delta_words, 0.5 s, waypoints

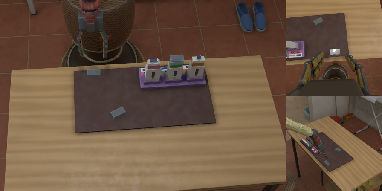R -149 1470 1064, 2 95 -32, -100 0 -6, 80. Camera 2442, 3 86 51, 100 -4 0

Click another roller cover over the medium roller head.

R left 3 down 81 near 4 tipnear 1 cw 1
